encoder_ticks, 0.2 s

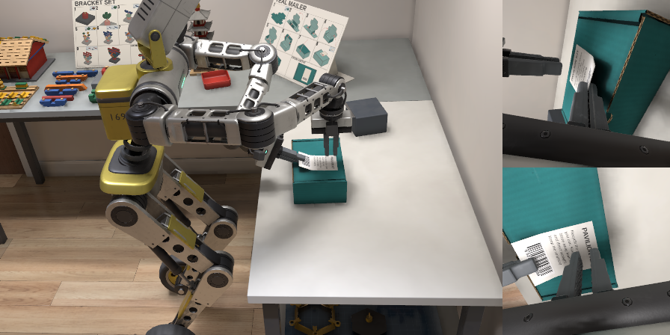R joints 94 20 -95 72 95 -87 -37, 529 -88 120, 0 0 -100, 100 -2 0, 12. L joints 88 -8 -116 104 23 -100 32, 440 -88 96, 91 -2 -41, -41 0 -91, 0. Torso joints 316. Base. Camera 421 -1426 1017, -8 81 -58, 100 4 -8
3120,2272,962,2867,3130,1054,1628,12,3049,1954,732,3233,2313,914,2415,0,316,0,0,2048

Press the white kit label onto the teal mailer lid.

3120,2273,963,2869,3130,1054,1628,12,3050,1955,733,3234,2314,913,2414,0,316,0,0,2048
